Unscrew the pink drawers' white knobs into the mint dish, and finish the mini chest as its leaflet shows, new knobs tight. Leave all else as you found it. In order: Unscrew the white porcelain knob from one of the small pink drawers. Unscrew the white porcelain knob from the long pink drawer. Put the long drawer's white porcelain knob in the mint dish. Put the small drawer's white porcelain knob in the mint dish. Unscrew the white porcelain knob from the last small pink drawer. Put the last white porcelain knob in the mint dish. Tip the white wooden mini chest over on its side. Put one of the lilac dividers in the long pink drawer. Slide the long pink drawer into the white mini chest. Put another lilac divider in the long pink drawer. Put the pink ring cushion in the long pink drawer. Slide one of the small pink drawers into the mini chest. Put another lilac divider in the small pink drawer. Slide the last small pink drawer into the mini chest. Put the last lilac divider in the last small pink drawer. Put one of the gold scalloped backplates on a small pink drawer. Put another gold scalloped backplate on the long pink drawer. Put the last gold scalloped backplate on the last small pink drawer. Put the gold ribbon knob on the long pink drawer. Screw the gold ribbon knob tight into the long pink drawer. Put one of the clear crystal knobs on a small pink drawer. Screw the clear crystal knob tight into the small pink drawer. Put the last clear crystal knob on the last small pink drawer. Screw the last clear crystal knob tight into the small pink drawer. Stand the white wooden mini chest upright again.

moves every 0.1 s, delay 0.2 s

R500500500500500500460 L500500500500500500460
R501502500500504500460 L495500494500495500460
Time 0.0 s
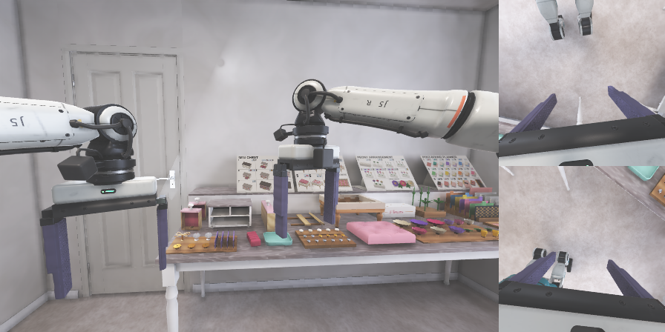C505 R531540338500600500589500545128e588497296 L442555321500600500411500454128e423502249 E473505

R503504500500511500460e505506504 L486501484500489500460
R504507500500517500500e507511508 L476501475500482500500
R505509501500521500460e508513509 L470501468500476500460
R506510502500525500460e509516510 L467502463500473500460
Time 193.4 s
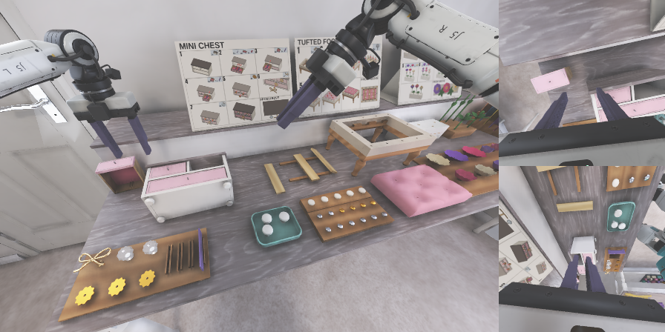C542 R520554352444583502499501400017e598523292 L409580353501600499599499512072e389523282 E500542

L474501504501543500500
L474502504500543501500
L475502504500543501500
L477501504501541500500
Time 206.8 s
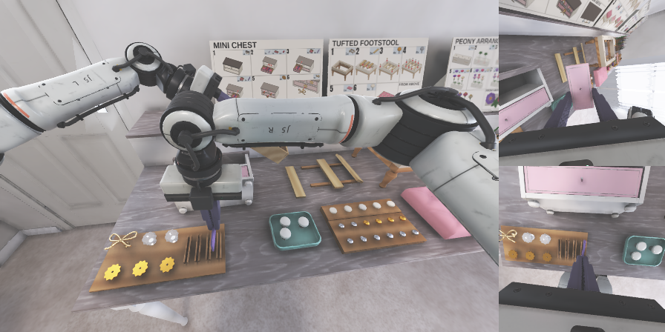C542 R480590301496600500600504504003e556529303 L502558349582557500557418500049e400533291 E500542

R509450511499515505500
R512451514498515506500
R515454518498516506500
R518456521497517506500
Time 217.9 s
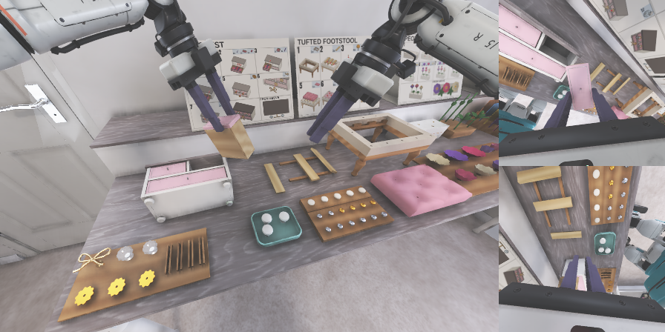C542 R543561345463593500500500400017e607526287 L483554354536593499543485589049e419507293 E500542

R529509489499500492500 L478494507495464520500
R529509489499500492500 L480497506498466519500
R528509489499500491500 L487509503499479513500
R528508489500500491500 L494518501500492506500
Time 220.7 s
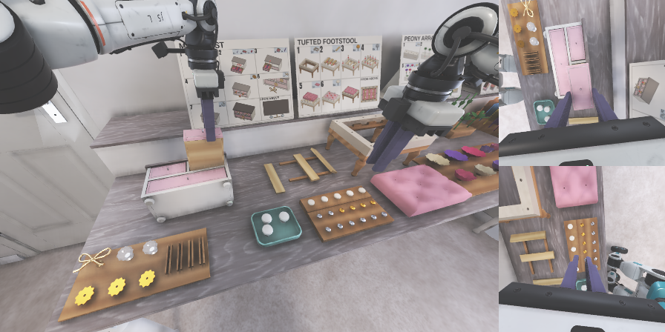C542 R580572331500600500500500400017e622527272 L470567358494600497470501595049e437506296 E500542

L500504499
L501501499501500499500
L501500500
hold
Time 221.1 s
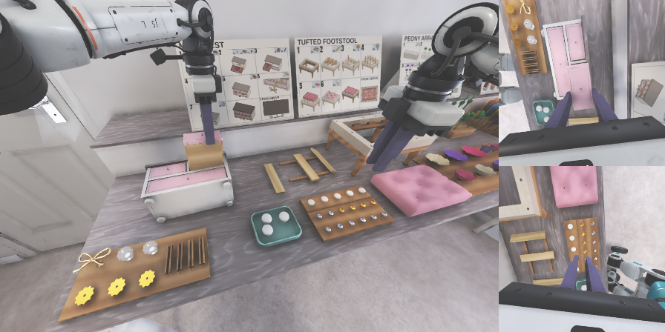C542 R580572331500600500500500400017e622527272 L469569358496600497470502595049e434507296 E500542

hold
L499505500500500498500
L498510500501500497500
L497515499501500497500e486500498
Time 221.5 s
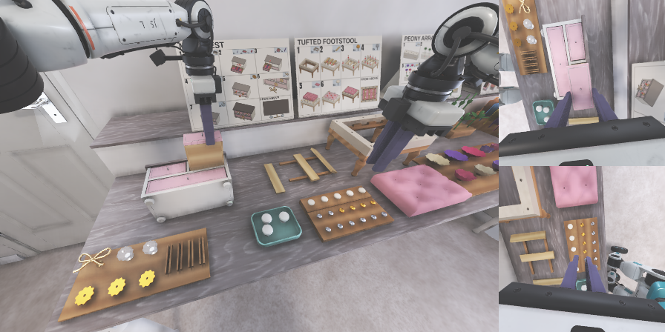C542 R580572331500600500500500400017e622527272 L469569358496600497470502595049e433506296 E500542

L498518498501500497500
L499521498
L499523499
L500520499
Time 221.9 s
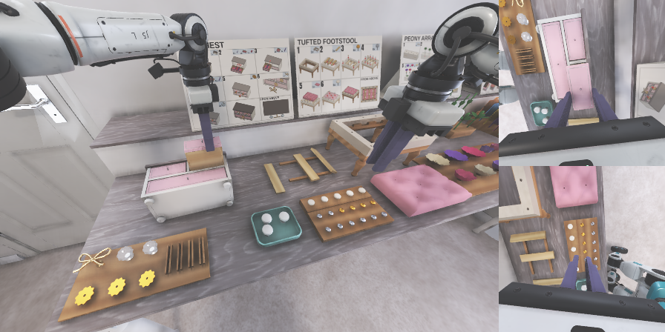C542 R580572331500600500500500400017e622527272 L468575358500600499470501595049e428507295 E500542

L500515498
L500513498
L500513498
L500511499
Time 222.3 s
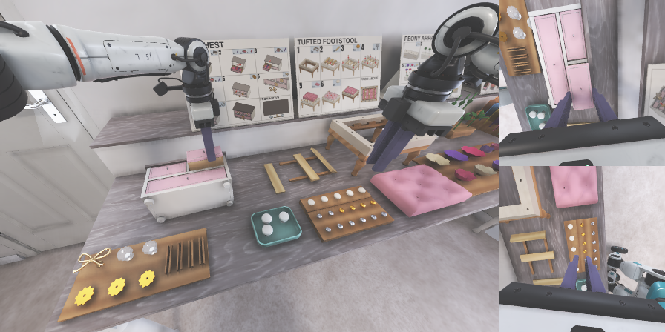C542 R580572331500600500500500400017e622527272 L468584357501600499470501596049e425510296 E500542

L500508499
L501505498
hold
hold
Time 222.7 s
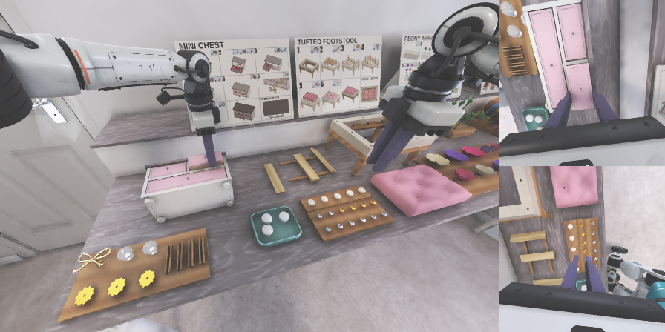C542 R580572331500600500500500400017e622527272 L468589357500600499470501596049e425512297 E500542

L500500500500500500500
hold
hold
hold
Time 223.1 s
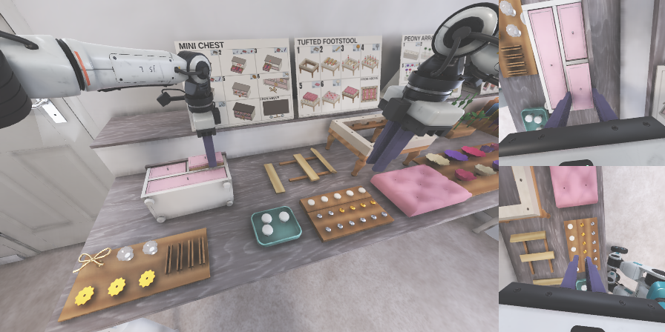C542 R580572331500600500500500400017e622527272 L468589357500600500470500595049e425512297 E500542

L500500500500500500510
L500500500500500500509
hold
hold
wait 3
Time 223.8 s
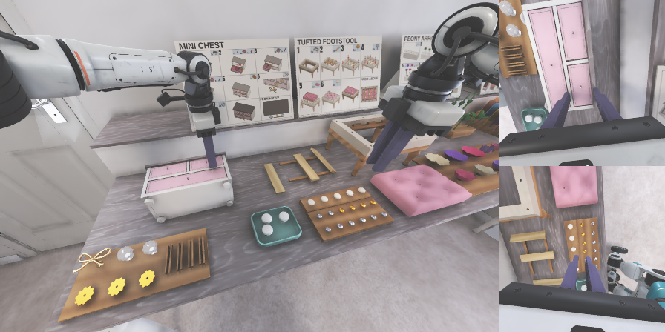C542 R580572331500600500500500400017e622527272 L468589357500600500470500595058e425512297 E500542

hold
L500490499499500500500
L500479499498500500500
L501474499
L500477500
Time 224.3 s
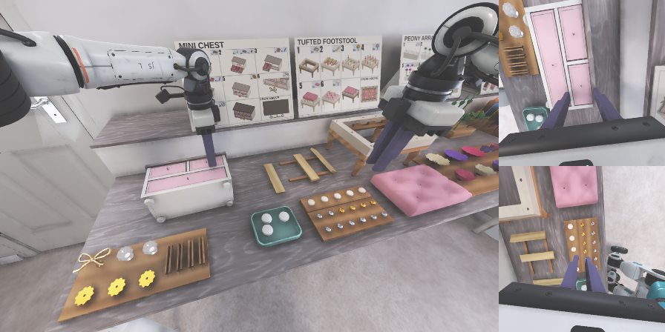C542 R580572331500600500500500400017e622527272 L468586357500600499470501595058e425511296 E500542

L499486500
hold
hold
hold
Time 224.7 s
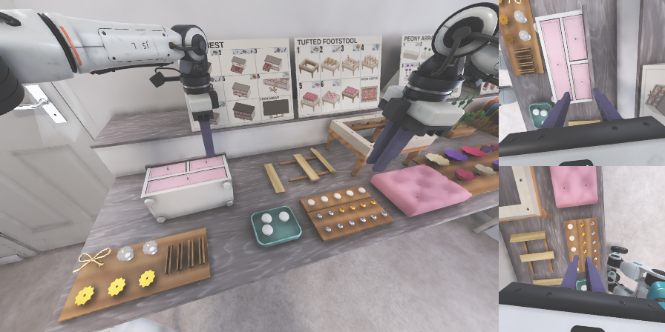C542 R580572331500600500500500400017e622527272 L468578357500600498470502595058e426508296 E500542

B500500505
B500500518
B500500535
R498500500 L498500500 B500500550
R498500501 B500500558
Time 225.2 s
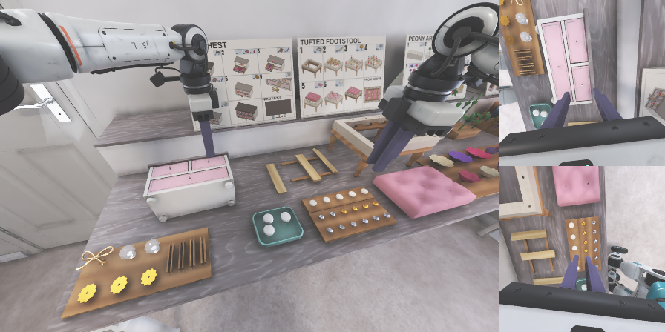C542 R580572331500600500500500400017e622527272 L468578357500600498470502595058e426508296 E500542

B500500558
B500500551
B500500537
R501500499 B500500519
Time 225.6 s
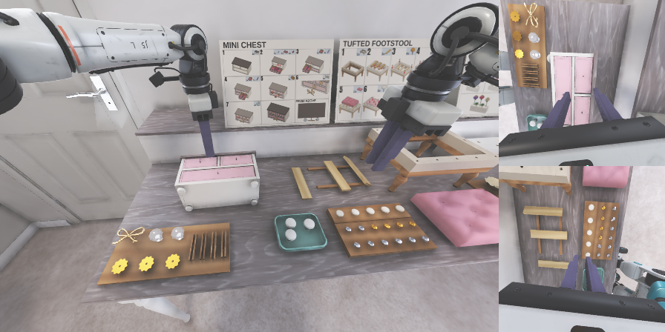C542 R580572331500600500500500400017e622527273 L468578357500600498470502595058e426508295 E500542

R502500499 L502500500
L502500500500500500500
hold
hold
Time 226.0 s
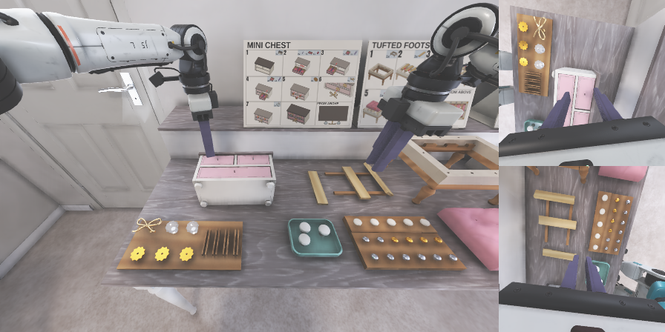C542 R580572331500600500500500400017e622527273 L468578357501600498470502595058e426508296 E500542

hold
hold
L493503489500507500490
L484506476500515500500
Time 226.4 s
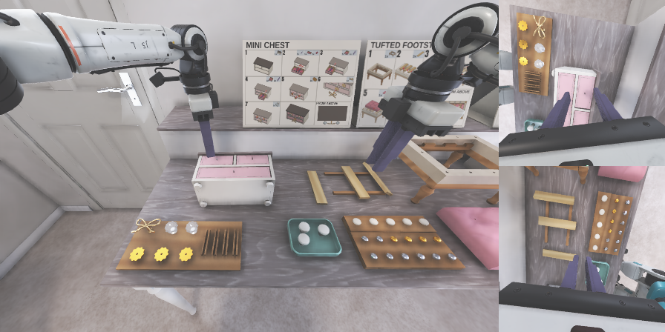C542 R580572331500600500500500400017e622527272 L468578357501600498470502595058e426508296 E500542

L477508467501521499500
L473509461500525499500
L471510457499527500500
L470511456500527500500
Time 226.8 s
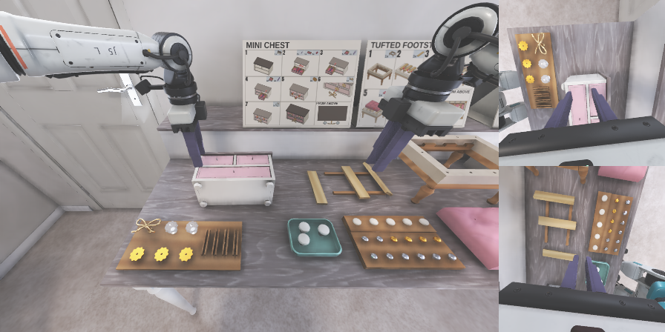C542 R580572331500600500500500400017e622527272 L461581345501600500495501600048e414506291 E500542

L470512455500528500500
L470511455499528501500
L470511456499528501500
L470511456499528500500e465513465
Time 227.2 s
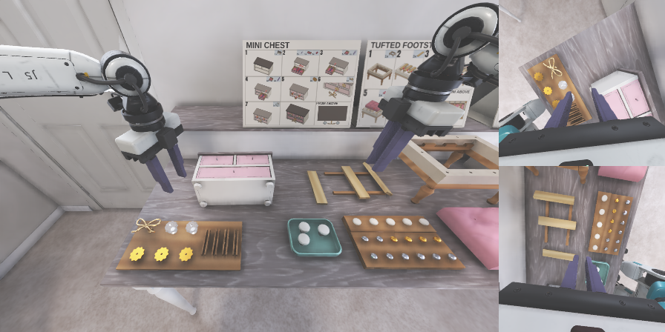C542 R580572331500600500500500400017e622527272 L448586326501600500537499593048e393507279 E500542

L469512455499528500500
L470513456499528501500
L472519460499528501500
L476526466499527501500
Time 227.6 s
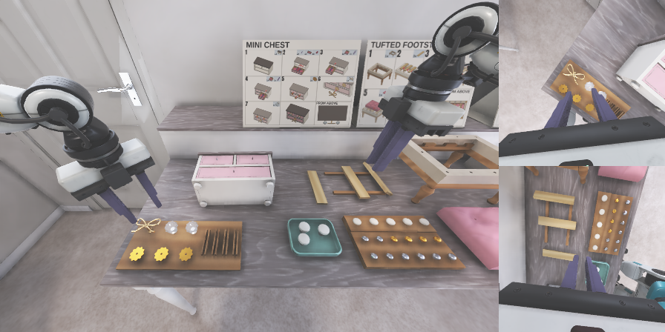C542 R580572331500600500500500400017e622527272 L434591306501600501573499569048e376514262 E500542

L485529479499523501500
L493528491499518501500
L498518497500510500500
L500506499500503500500
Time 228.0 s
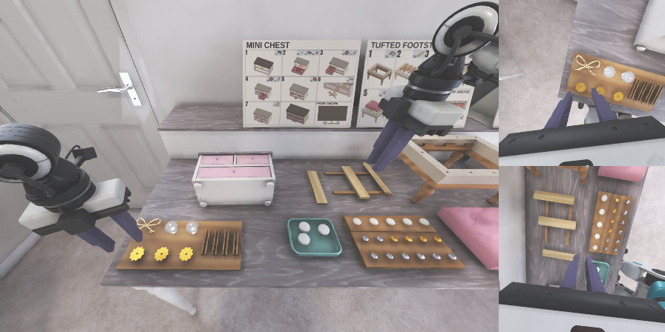C542 R580572331500600500500500400017e622527273 L426602294500600500593500536048e367525248 E500542

L500500500
hold
hold
hold
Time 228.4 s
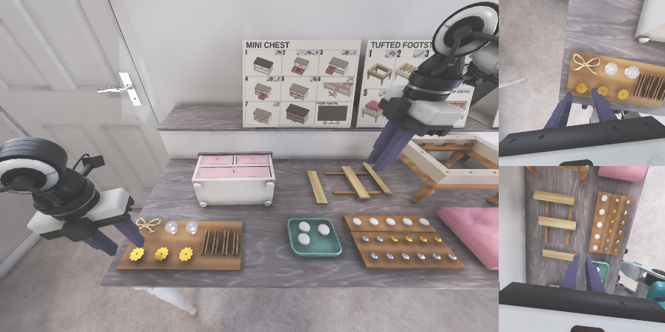C542 R580572331500600500500500400017e622527272 L426605293500600500595500531048e367527248 E500542

hold
L500510501
L499520501
L499522500
L500520500e500508503
L500519501e499511502
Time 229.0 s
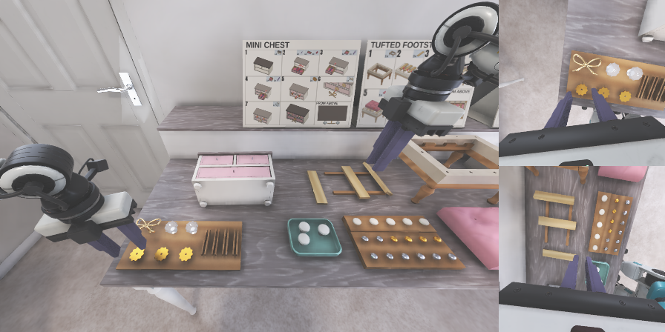C542 R580572331500600500500500400017e622527272 L426610294500600500595500531048e367528249 E500542

L500516501
L500509500
hold
hold
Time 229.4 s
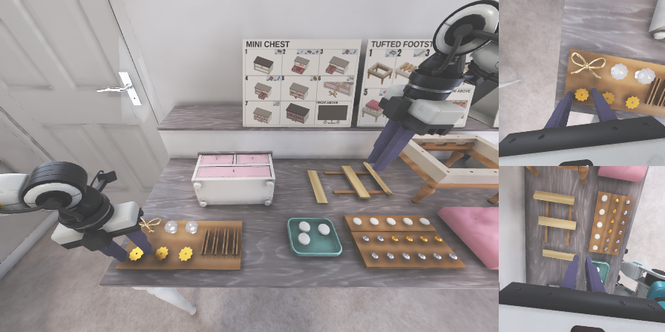C542 R580572331500600500500500400017e622527272 L426618294500600500595500531048e367531251 E500542

hold
L500500500500499500460
L500500500500499500460
L500500500500500500460
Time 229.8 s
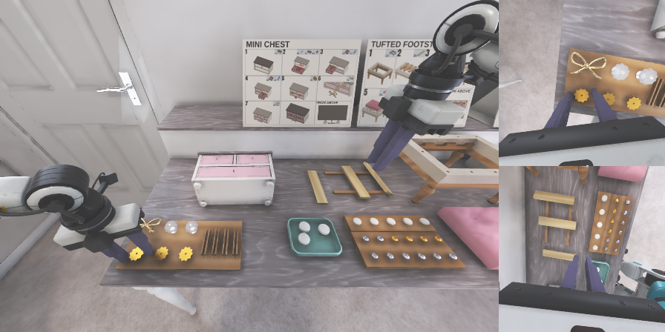C542 R580572331500600500500500400017e622527272 L426618294500600500595500531048e367531251 E500542

L500500500500500500460
L500500500500500500490
L500500500500500500490
L500500500500500500490
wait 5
L500486500500501500500
L501471501
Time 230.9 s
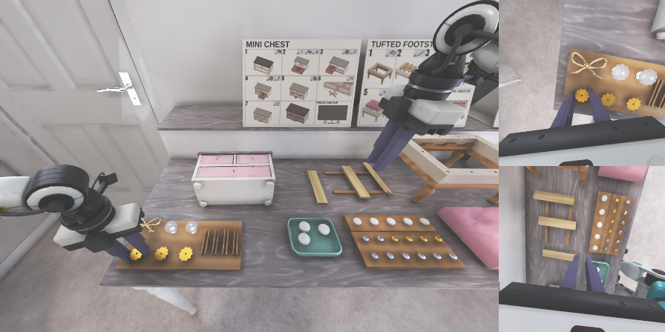C542 R580572331500600500500500400017e622527272 L426618294500600500595500532033e367531251 E500542

L504460506500503500500
L508455511500506501500
L513455517500507501500
L517459523499507500500
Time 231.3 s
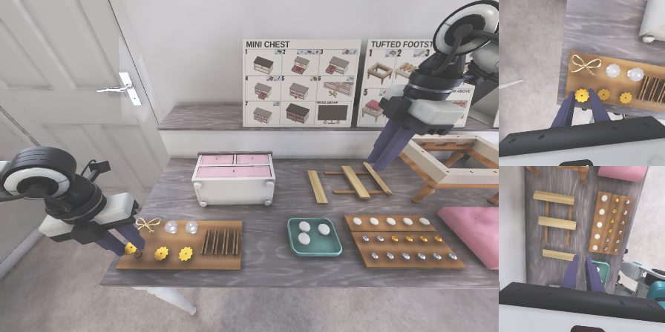C542 R580572331500600500500500400017e622527273 L426607295500600501596499529033e367529250 E500542

L521464530499506500500e520474531
L524470534500506500500e523475532
L526475536501507500500e527479532
L527480538501506499500e530484532
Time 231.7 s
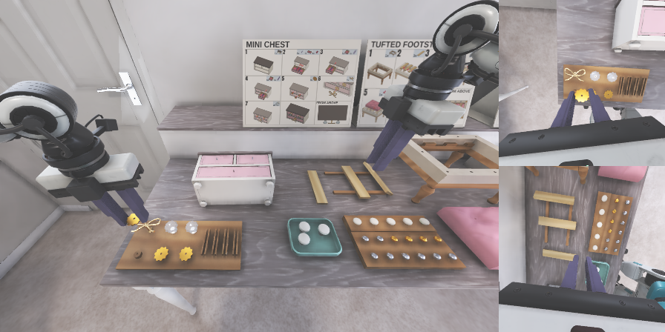C542 R580572331500600500500500400017e622527272 L434589305500600500598500519033e374520260 E500542

L528484540501506499500
L529487541501506500500
L529490541501506500500
L530493542501506500500
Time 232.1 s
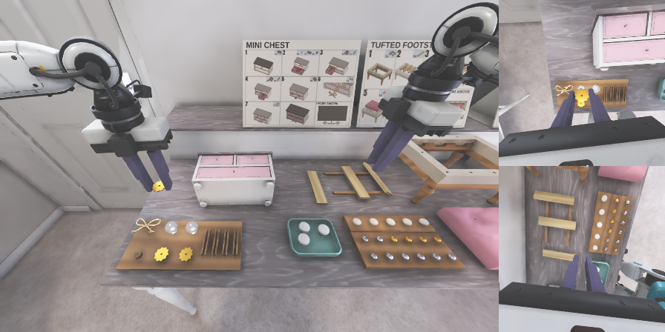C542 R580572331500600500500500400017e622527272 L445580322500600499600500509033e387512275 E500542

L529497542501506500500
L529500542501507500500
L529504542502508500500
L527508539502508500500
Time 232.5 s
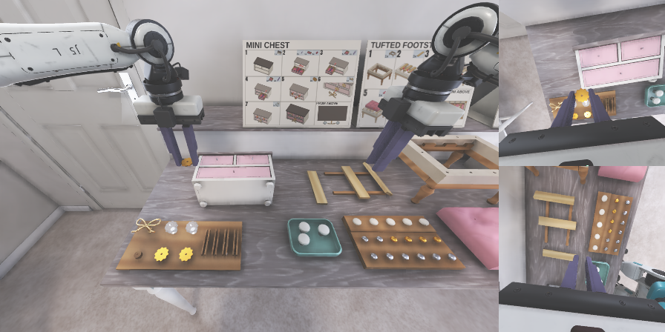C542 R580572331500600500500500400017e622527272 L459576340499600499600501500033e405511289 E500542

L520512532501509500500
L514515523501509500500
L507511512502505500500
hold
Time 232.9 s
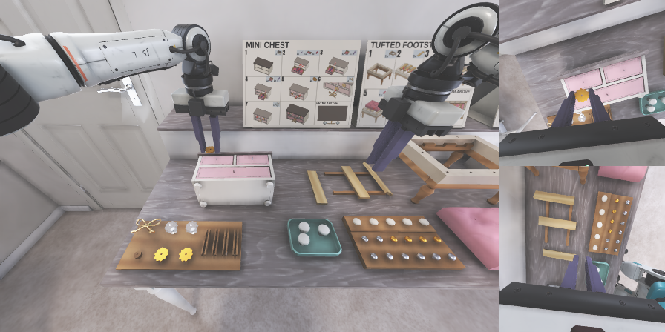C542 R580572331500600500500500400017e622527272 L470579357499600499599500487033e425515298 E500542

L498500501
hold
hold
hold
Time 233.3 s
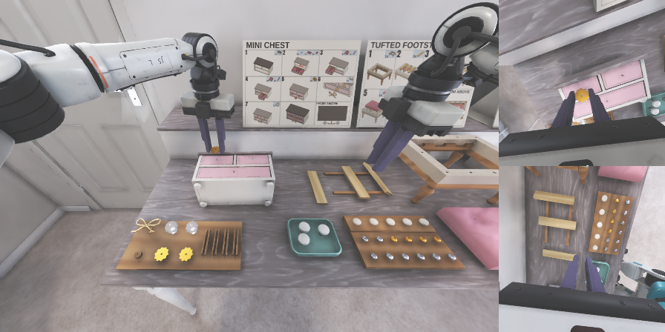C542 R580572331500600500500500400017e622527272 L472582360500600500598501482033e428517299 E500542

hold
L499505499499501499500
L499509499
L499512500
L500512500
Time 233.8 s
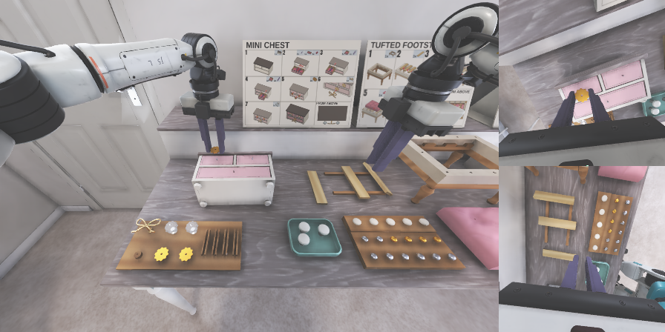C542 R580572331500600500500500400017e622527272 L472582360500600500598500482033e428518299 E500542

L500512500
L500511500
L500508500
L500505500
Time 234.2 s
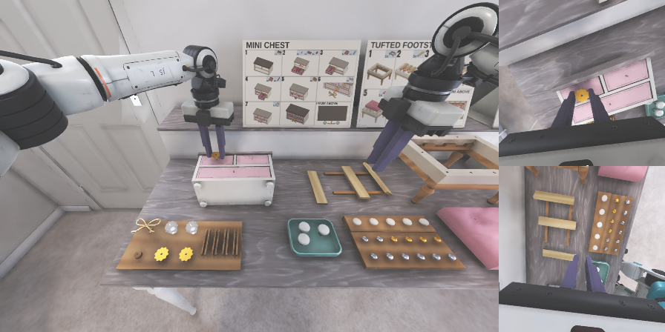C542 R580572331500600500500500400017e622527272 L472588359500600499598500481033e427520300 E500542

L500503500
L500503500
L500503500
L500502500
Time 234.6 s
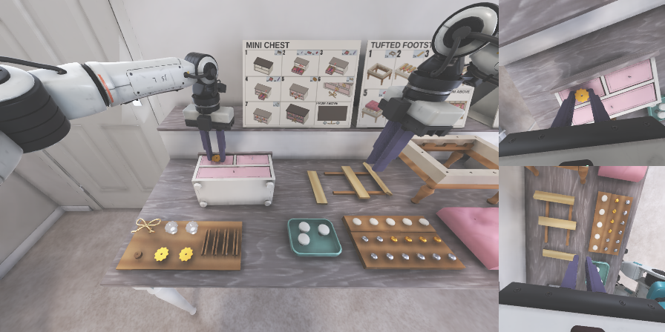C542 R580572331500600500500500400017e622527272 L472590360500600500598500481033e427522300 E500542

L500501500
hold
hold
L500501500500500500510
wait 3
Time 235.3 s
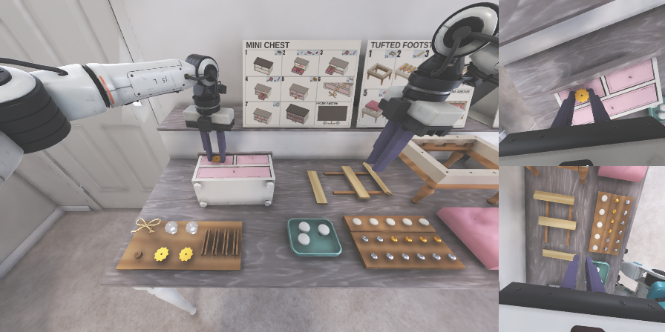C542 R580572331500600500500500400017e622527272 L472591360500600500598500481033e426522300 E500542

hold
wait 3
L497490496
L494481489500500500505e487484493
L487486473500501500500
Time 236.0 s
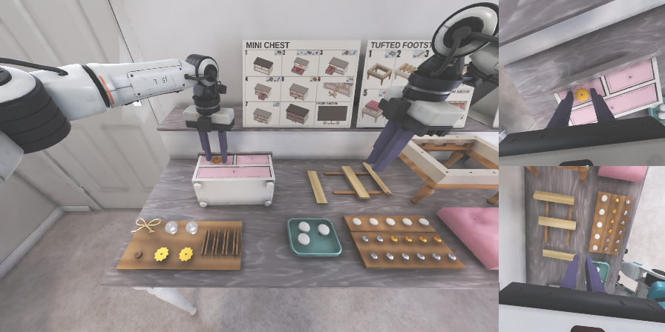C542 R580572331500600500500500400017e622527272 L472591360500600500598500481043e426522300 E500542

L481499458500503500500
L478506453
L477507451499502500500
L478507451499503500500
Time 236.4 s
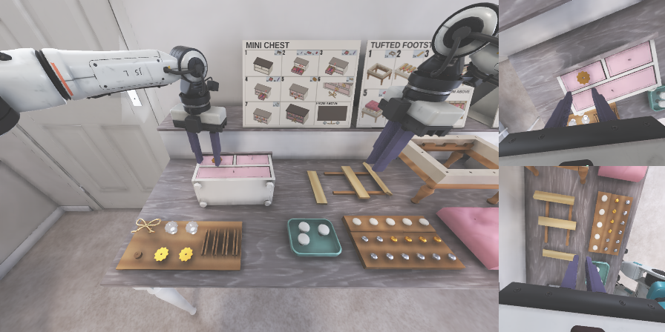C542 R580572331500600500500500400017e622527272 L467587348500600501598500479048e413516295 E500542

L477507451498503500500
L477506451498502500500
L478506451499502500500
L478507451499503500500e469503470
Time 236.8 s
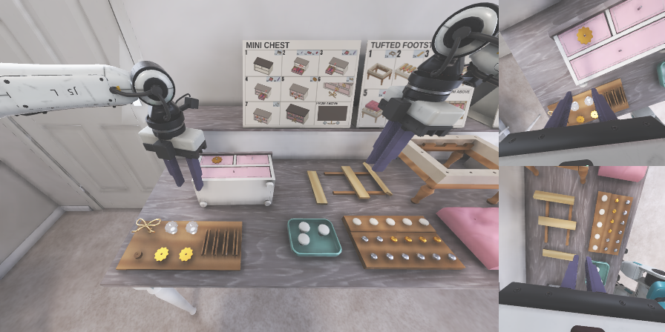C542 R580572331500600500500500400017e622527272 L457590326500600501597500476048e395516284 E500542

L478508452499503500500
L479515455499502500500
L482522461499502500500
L489527476498502501500
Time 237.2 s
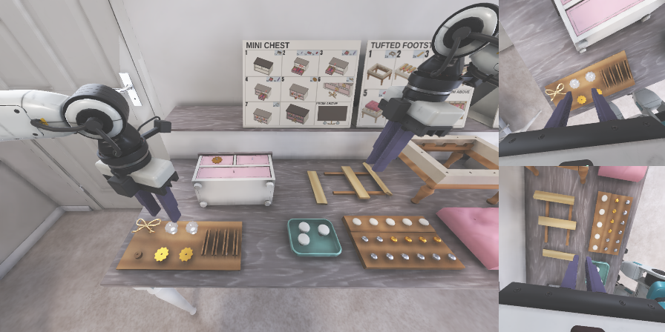C542 R580572331500600500500500400017e622527272 L447593305501600501596500472048e380518270 E500542

L495528491499502501500
L499518498
hold
L500500500
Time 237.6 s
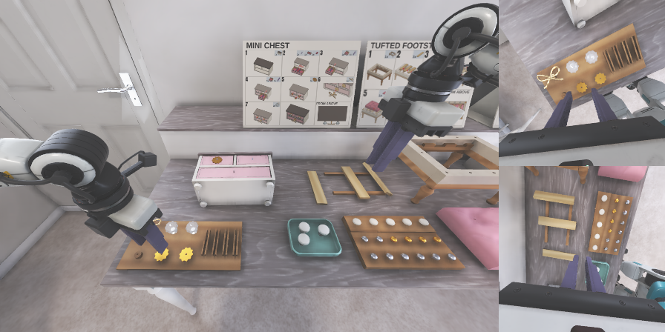C542 R580572331500600500500500400017e622527272 L442604294500600500595500469048e374525264 E500542

hold
hold
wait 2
L500510500
L500519500
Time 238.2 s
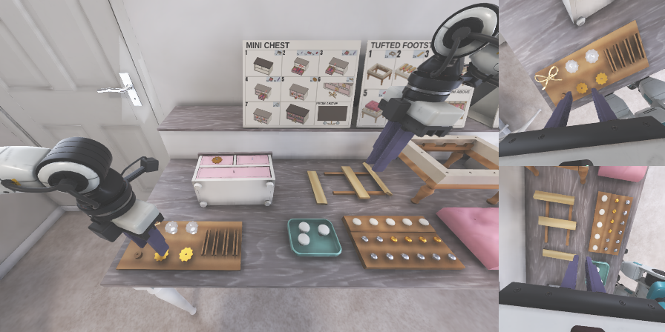C542 R580572331500600500500500400017e622527272 L442606293500600500595500469048e374525264 E500542

L500522500e501505504
L500521501e503504505
L500519501
L500515500
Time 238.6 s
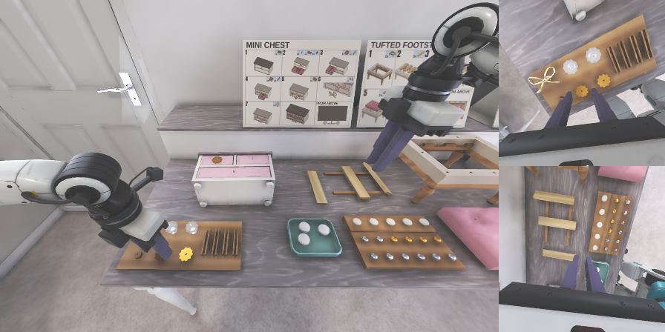C542 R580572331500600500500500400017e622527272 L442613293500600500595500469048e374527265 E500542

L500509500
hold
hold
hold
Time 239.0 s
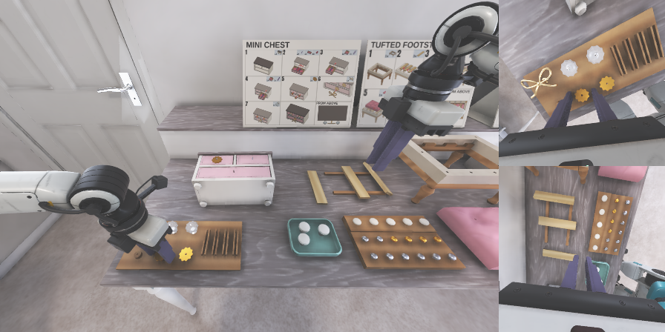C542 R580572331500600500500500400017e622527272 L442619294500600500595500469048e375529267 E500542

L500499499500500500460
L500500499500500500460
L500500500500500500460
L500500500500500500460
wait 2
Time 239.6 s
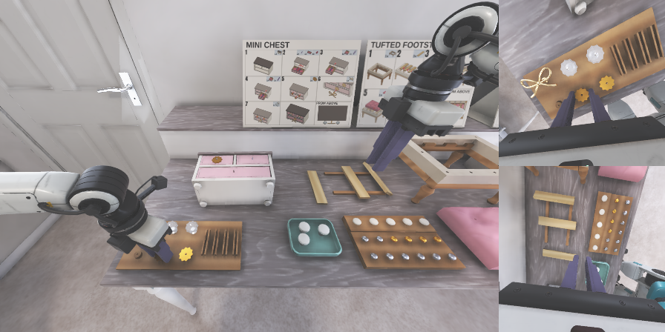C542 R580572331500600500500500400017e622527272 L442619294500600500595500469033e375529267 E500542

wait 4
L500486500500499500500
L500471500
L501460501500497500500
L502455503499495500500e500482495
L509455510499494500500e508477505
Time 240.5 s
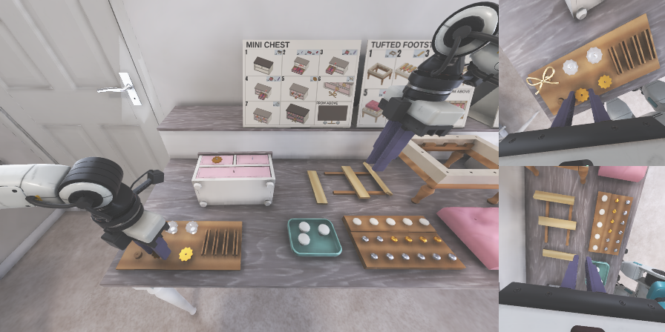C542 R580572331500600500500500400017e622527272 L442612294500600500595500470033e374527265 E500542

L517459518499494500500
L524471527499494500500
L530483534500494500500
L533490537501495500500
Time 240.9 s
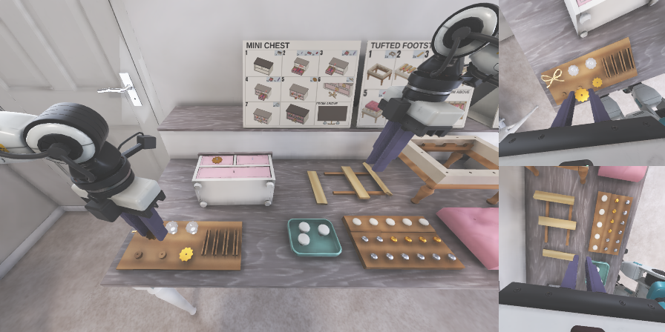C542 R580572331500600500500500400017e622527272 L446593298500600500598500478033e378519267 E500542

L534493538501495500500
L534494538501494500500e538491527
L534494538501494499500
L534493538501494499500
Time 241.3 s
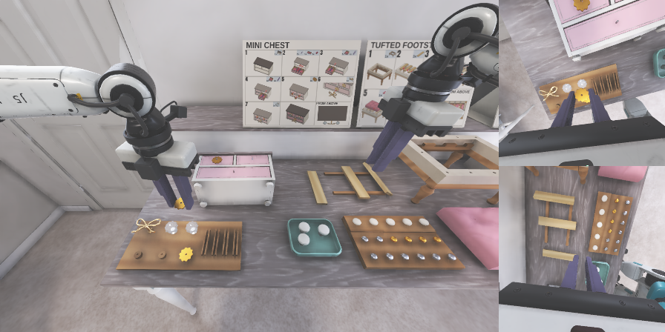C542 R580572331500600500500500400017e622527272 L460587314500600499599500487033e393513282 E500542

L533494538501495500500
L533494537501495500500
L532494536502495500500
L526495530502495500500
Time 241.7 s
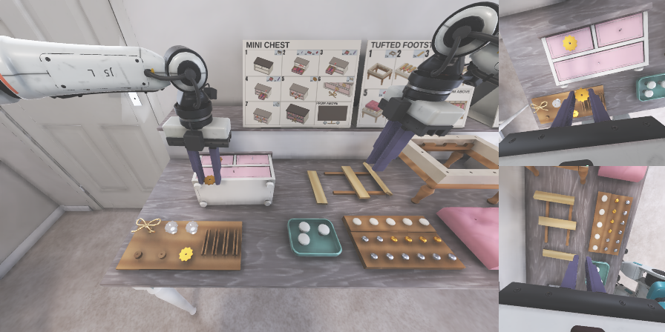C542 R580572331500600500500500400017e622527272 L475584330500600498600500495033e411511292 E500542

L519497523501496499500
L510498514
hold
hold
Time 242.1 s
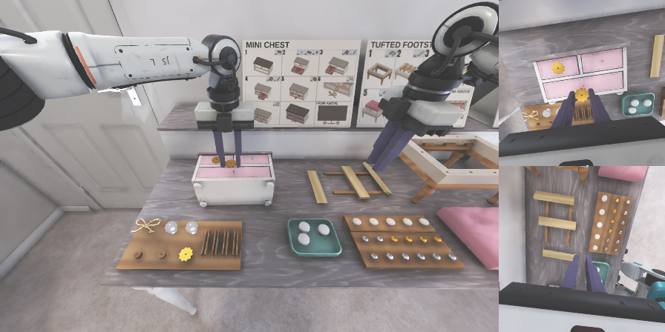C542 R580572331500600500500500400017e622527272 L487581343500600499600500503033e428513298 E500542

hold
hold
hold
hold
